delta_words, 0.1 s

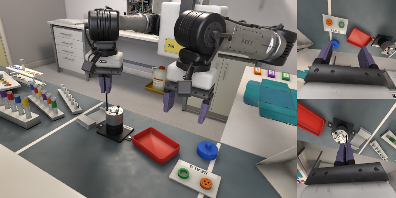R -111 247 541, 0 100 0, -100 0 0, 3. L 100 225 393, 0 100 0, -87 0 49, 72. Base. Camera 414, 3 46 89, 100 -6 0

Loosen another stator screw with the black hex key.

R up 4 cw 4 close 3 L right 0 B500500500
